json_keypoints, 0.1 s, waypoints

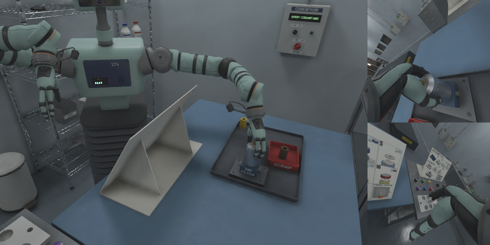R 473 -119 1133, 0 0 -100, 100 0 0, 81, tips 13 -10 103, 18 89 104, 3 89 105. L 557 498 959, -1 0 -100, -100 -3 1, 43, tips 13 -11 104, 20 -66 105, 5 -66 105. Base. Camera 1164 127 1454, -85 17 -50, 19 98 2
{"right": {"points": [473.7, -118.8, 1252.9, 423.0, -118.9, 1133.1, 523.6, -118.8, 1132.8], "thumb": [12.6, -10.2, 103.3], "index": [17.8, 89.0, 104.3], "middle": [3.4, 89.4, 105.3]}, "left": {"points": [558.0, 497.9, 1079.2, 525.9, 497.4, 959.4, 588.9, 499.1, 959.0], "thumb": [12.9, -10.7, 104.4], "index": [19.9, -66.3, 105.2], "middle": [4.9, -66.4, 105.2]}, "base": [0.0, 0.0, 0.000]}

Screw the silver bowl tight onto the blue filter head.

{"right": {"points": [472.8, -118.6, 1253.3, 422.2, -118.7, 1133.4, 522.8, -118.6, 1133.2]}, "left": {"points": [557.1, 498.4, 1079.5, 536.8, 513.3, 959.6, 576.1, 484.2, 959.3], "thumb": [13.7, -29.7, 100.7], "index": [18.9, -55.3, 103.4], "middle": [4.8, -55.1, 102.4]}, "base": [-0.1, 0.0, 0.001]}
